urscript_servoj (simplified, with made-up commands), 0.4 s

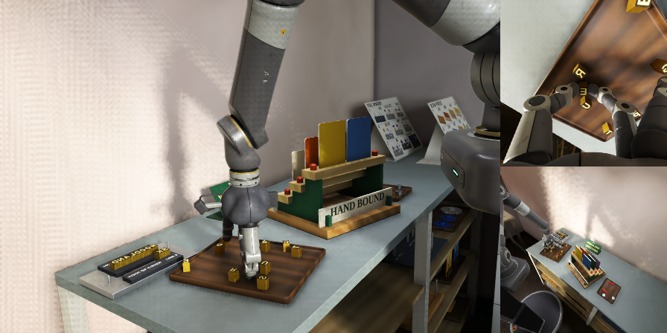R joints -31 51 -38 117 48 37 7, 529 -21 915, 1 -3 -100, 42 -91 3, 12, tips 0 -20 176, 30 125 157, 0 16 179, -30 124 157. Torso joints 900. Base. Camera 293 763 1297, 27 -94 -21, -96 -26 -5
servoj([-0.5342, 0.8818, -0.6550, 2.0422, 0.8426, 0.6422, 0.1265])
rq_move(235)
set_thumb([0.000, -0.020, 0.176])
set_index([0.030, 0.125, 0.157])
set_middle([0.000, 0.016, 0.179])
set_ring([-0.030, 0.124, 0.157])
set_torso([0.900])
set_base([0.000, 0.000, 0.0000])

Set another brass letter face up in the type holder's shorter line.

servoj([-0.5351, 0.8790, -0.6559, 2.0439, 0.8420, 0.6421, 0.1263])
rq_move(255)
set_thumb([0.000, -0.010, 0.173])
set_index([0.030, 0.117, 0.164])
set_middle([0.000, 0.001, 0.172])
set_ring([-0.030, 0.117, 0.163])
set_base([0.000, 0.000, -0.0001])
